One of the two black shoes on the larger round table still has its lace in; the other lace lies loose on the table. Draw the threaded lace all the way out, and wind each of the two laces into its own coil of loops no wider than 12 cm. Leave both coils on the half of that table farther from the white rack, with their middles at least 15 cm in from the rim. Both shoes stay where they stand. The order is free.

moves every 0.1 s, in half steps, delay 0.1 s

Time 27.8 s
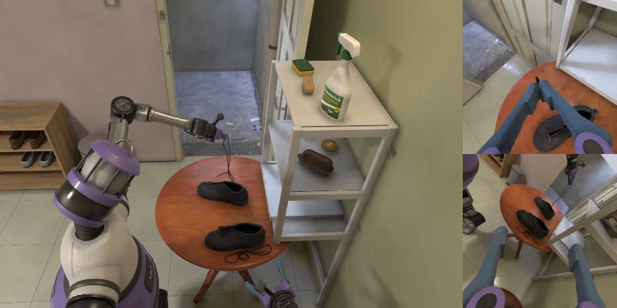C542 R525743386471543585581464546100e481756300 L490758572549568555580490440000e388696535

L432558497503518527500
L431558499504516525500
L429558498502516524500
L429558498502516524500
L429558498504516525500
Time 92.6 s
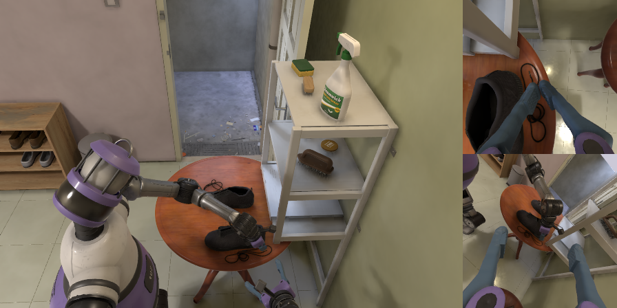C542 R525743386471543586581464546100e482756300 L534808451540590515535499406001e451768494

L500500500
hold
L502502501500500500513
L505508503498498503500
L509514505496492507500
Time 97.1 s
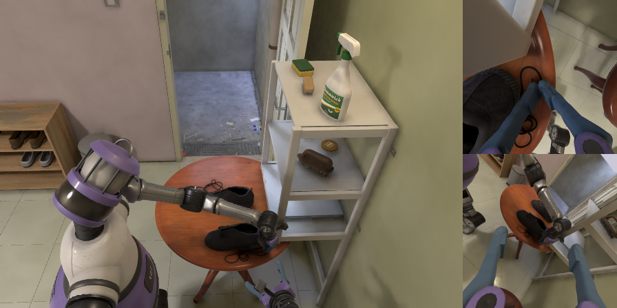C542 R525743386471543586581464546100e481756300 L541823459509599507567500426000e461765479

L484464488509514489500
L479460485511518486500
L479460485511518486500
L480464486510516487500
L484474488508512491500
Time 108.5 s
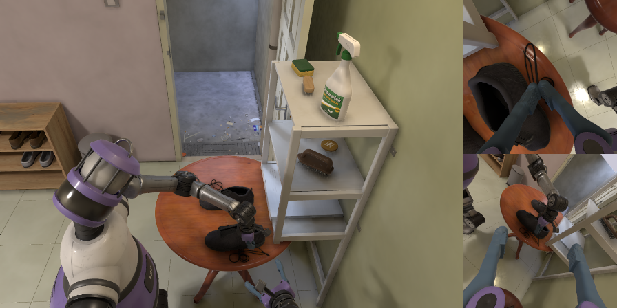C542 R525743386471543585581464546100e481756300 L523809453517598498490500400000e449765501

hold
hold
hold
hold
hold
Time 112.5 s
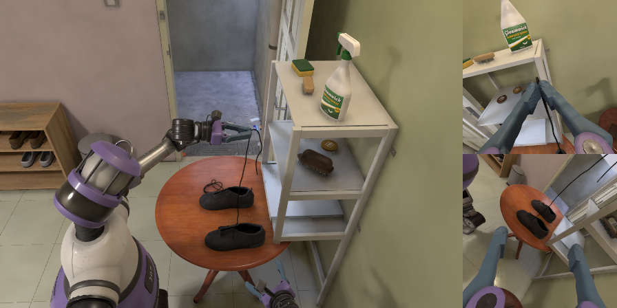C542 R525743386471543586581464546100e482757300 L515668470598513514514500401000e447716519

L507472560501488498500
L506474564499488497500
L507474562500488496500
L506476561500488496500
L506476561502490497500
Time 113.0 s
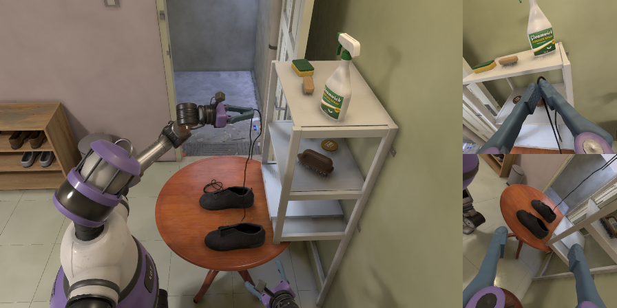C542 R525743386471543586581464546100e481756300 L517659488596510526526500403000e442714523

L506474564502490497500
L506476561499488497500
L506482550499490497500
L503486534501494498500
L500492519501496498500
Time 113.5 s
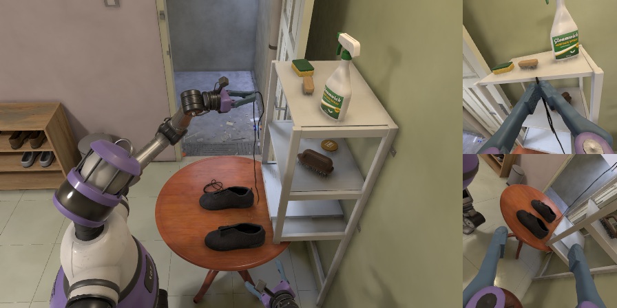C542 R525743386471543586581464546100e481756300 L519654503594507534534500406000e439712525

hold
hold
hold
hold
L500516500498500503500e502512501
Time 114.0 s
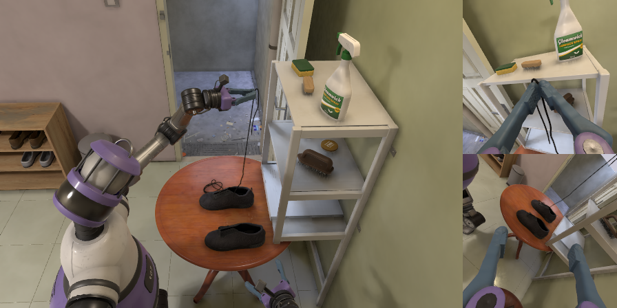C542 R525743386471543585581464546100e481756300 L519653503594507535535500406000e439712525

L500534500499500506500
L499558502497500510500
L496582502494498515500
L495598501494498518500
L496606500493500519500
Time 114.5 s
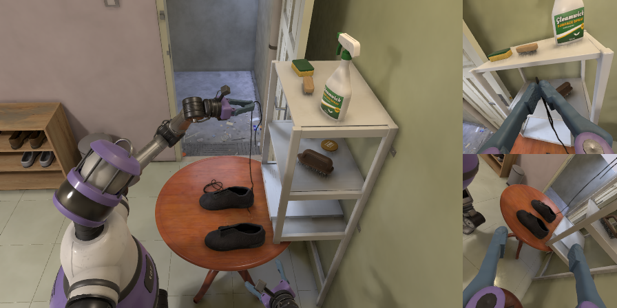C542 R525743386471543585581464546100e481756300 L518668504592516535535500407000e436718528

L496608502492500521500
L496608502492500521500e474538513
L495608501492500518500
L495608501492500518500
L493608500492498521500
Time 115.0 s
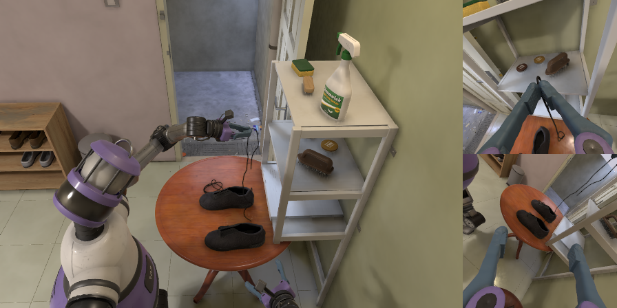C542 R525743386471543586581464546100e482757300 L517699504588535533536500407000e427728532

L488608500491498523500
L478606498491498523500
L466602499490498524500
L452596495488496528500
L440590492485492529500
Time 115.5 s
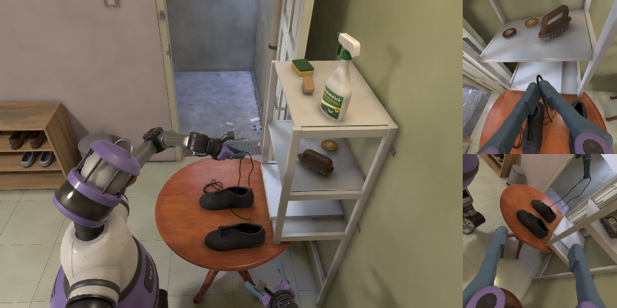C542 R525743386471543585581464546100e482757300 L509730504575558531538500408000e416734536

L427582490484490530500
L420574490486490531500
L416570492486490531500
L415568494484488530500
L418568498482486531500
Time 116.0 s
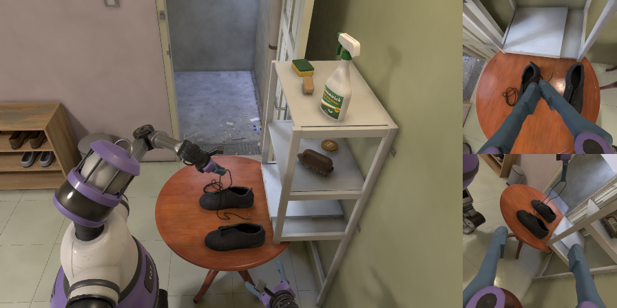C542 R525743386471543586581464546100e482757300 L487751501553580528548499412000e403732539

L421566500483486529500
L427562506482482527500
L432558509481478524500
L436556511481476521500
L435556512481476521500
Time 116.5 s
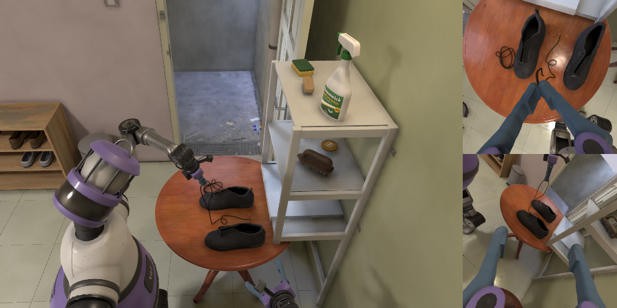C542 R525743386471543586581464546100e482757300 L469767503530593521562498421000e391727540

L436558518481476521500
L438560522481476521500
L442562528482478519500
L444562536484478519500
L448562541488478512500
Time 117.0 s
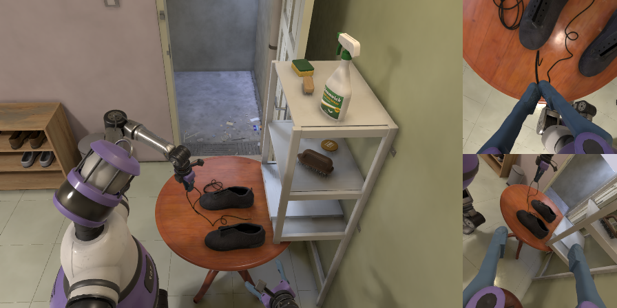C542 R525743386471543586581464546100e482757300 L450785510506600507579499439000e375712537

L456562544494480506500
L462560549496482502500
L466560554497484501500
L467558555499484502500
L467558555499484502500
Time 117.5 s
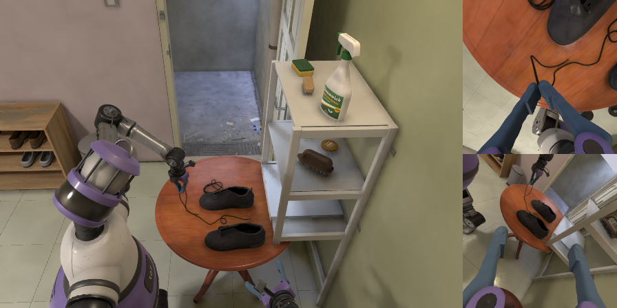C542 R525743386471543586581464546100e482757300 L439802524502600503589500454000e371706535

L469560556497484501500
L469560556497486501500
L467560555499486502500
L469558556500484500500
L470556554498484499500
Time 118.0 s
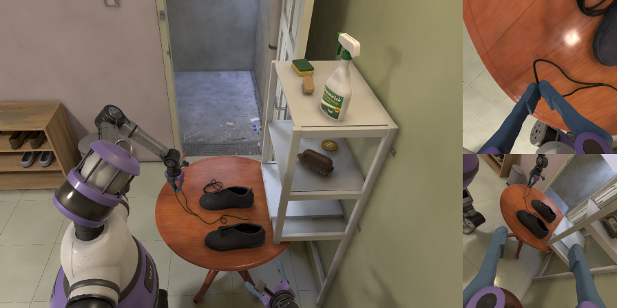C542 R525743386471543586581464546100e482757300 L430819540501600501595500468000e373708536

L471552550497486501500
L478542538499490502500
L487528525500494500500
L493512512500496500500
hold
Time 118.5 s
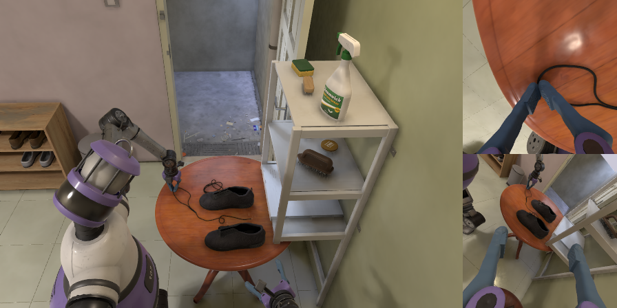C542 R525743386471543585581464546100e482757300 L425829549500600500597499476000e375712537

hold
hold
hold
L500500500500500500520
hold
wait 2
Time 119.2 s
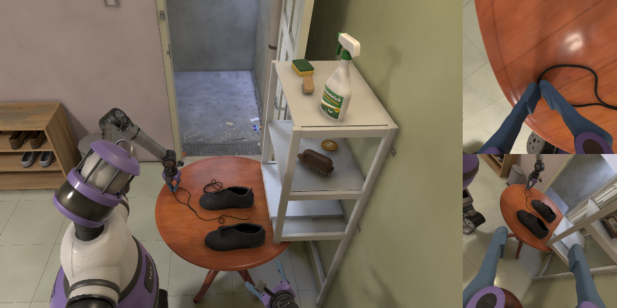C542 R525743386471543585581464546100e482757300 L425829549500600500597500477008e375712537

hold
hold
L502492501
L502478501
L500476500
hold
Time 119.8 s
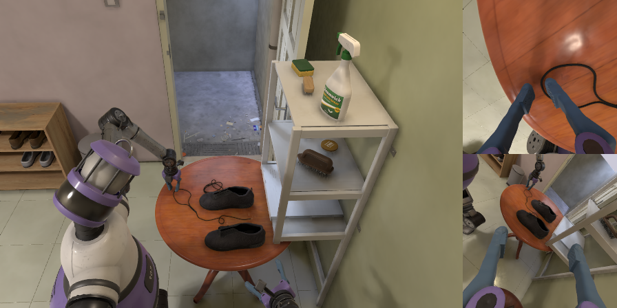C542 R525743386471543585581464546100e482757300 L425826549500600500597500476020e374710537

Le513488501
Le522480502
hold
Le516484500
Le525482501
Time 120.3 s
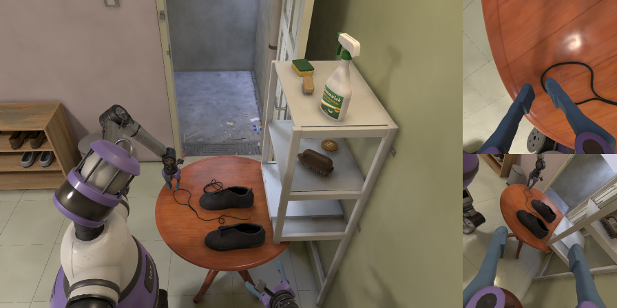C542 R525743386471543586581464546100e482756300 L425825549500600500597500477020e377707537

Le525486501
Le523484500
Le522482499
Le526486499
L503494499500490500521
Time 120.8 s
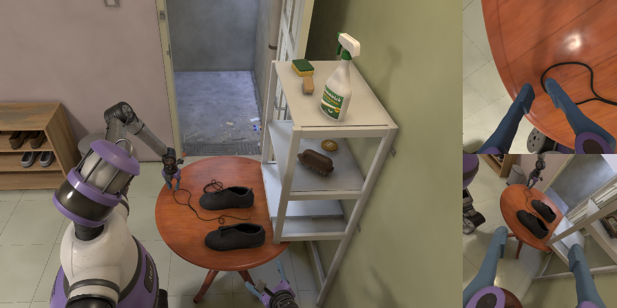C542 R525743386471543585581464546100e481756300 L425825549500600500597500476020e385702537

L506482497500468500500e519478495
L510476494500444500500e516474493
L511482493500422500500
L513488494500406500500
L515488495500402500500
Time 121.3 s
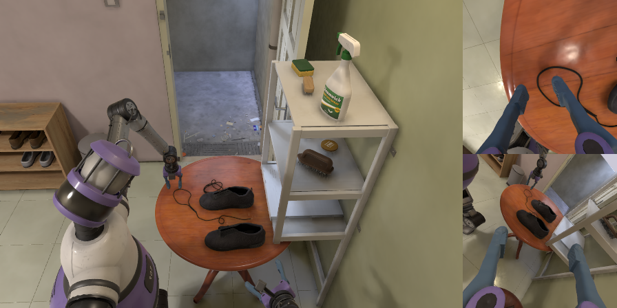C542 R525743386471543586581464546100e481757300 L427821548500600500599500516041e388697536

L515488495500402500500
L514490492500402500500
L514492492500402500500
L515492495500402500500e532484493
L516494493500400500500e537482492
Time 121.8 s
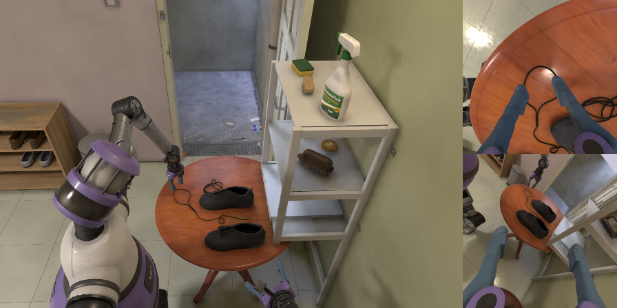C542 R525743386471543585581464546100e482756300 L432818546500600500537500593041e396692534

L516494493500400500500e541482489
L516494493498402499500e542482488
L516496493498402499500e545484487
L515496495500402500500e546486485
L515498495500402500500
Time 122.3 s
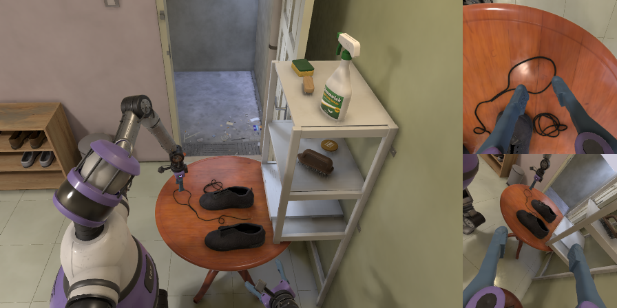C542 R525743386471543585581464546100e481756300 L436817544500600500446500584041e408687530

L516498493500402500500
L516498493500402500500
L516500493500402500500
L516502493500402500500
L515502495500402500500
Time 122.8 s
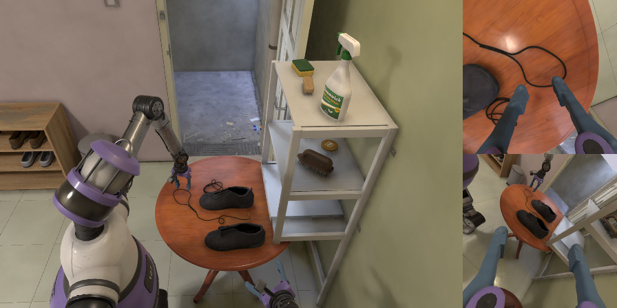C542 R525743386471543585581464546100e481756300 L440816542500600500401500515041e419686526

L515502495500402500500
L516502493500404500500
L516504493500402500500
L516506493500402500500
L514508492500402500500
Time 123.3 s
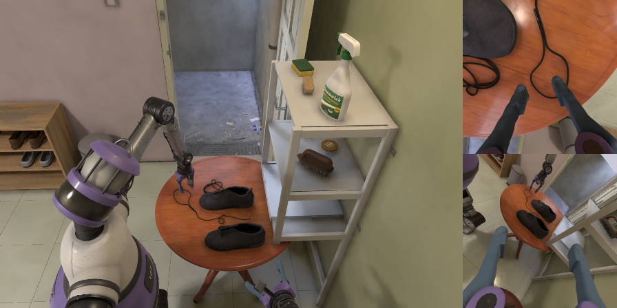C542 R525743386471543585581464546100e481756300 L444817540500600500429500429041e430686521

L516508493500402500500
L516508493500404500500
L516508493500406500500e519508491
L513506494500412500500e512506495
L511506497500426500500
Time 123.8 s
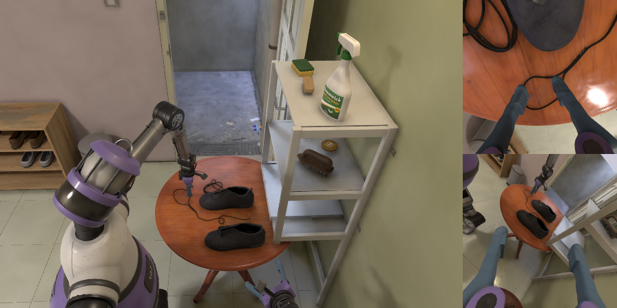C542 R525743386471543585581464546100e481756300 L449820538500600500523500403041e439688516

L509504496500448500500
L505502496500468500500
L501502498498486499500
hold
hold
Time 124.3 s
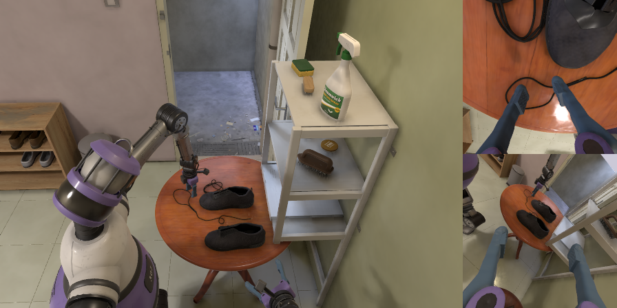C542 R525743386471543586581464546100e481756300 L450820538500600500555500417041e442689515

hold
L493512496
L486528492
L484534491
L487532495
